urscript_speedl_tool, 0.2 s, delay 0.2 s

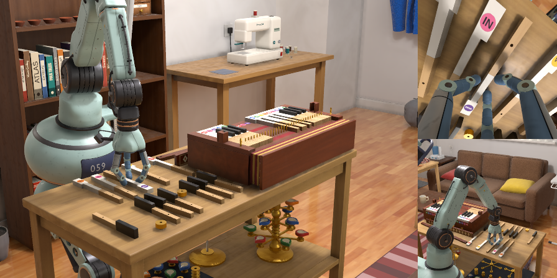R -228 585 1491, 0 100 0, 68 0 73, 29, tips 0 -23 147, 20 12 146, -19 11 147. Base. Camera 602, 0 30 95, 100 1 0

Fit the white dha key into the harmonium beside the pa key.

speedl(in_tool([0.000, 0.000, 0.000, 0.00, 0.00, 0.00]), a=5)
rq_move(248)
set_thumb([0.000, 0.009, -0.003])
set_index([-0.006, -0.002, -0.001])
set_middle([0.006, -0.003, -0.001])
set_base([0.000, 0.000, 0.00])
